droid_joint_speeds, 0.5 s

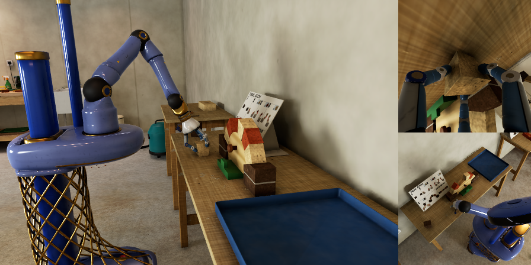R joints -52 47 -36 128 -34 -13 59, 501 94 47, 45 -9 -89, 89 13 44, 58, tips 0 -36 145, 33 18 146, -33 17 146. Torso joints 583. Base. Camera 253 -1242 453, 17 96 -24, 98 -18 -3

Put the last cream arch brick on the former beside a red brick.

[0.43, -0.43, 0.31, 0.05, -0.57, 0.29, -0.25, 0.70, 0.000, 0.000, 0.000, 0.000, 0.000, 0.000, 0.001, 0.002, 0.001, 0.000, 0.000, 0.000, 0.000]
